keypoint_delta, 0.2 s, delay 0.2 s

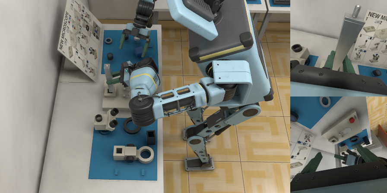R -54 1368 1164, -28 77 -58, 90 0 -43, 110. L -158 1408 1017, -88 47 1, 2 1 100, 26. Base. Camera 1585, 1 84 55, 100 -1 0

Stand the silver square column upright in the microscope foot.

R500500501500500499500500500 L499522513493487473494487525
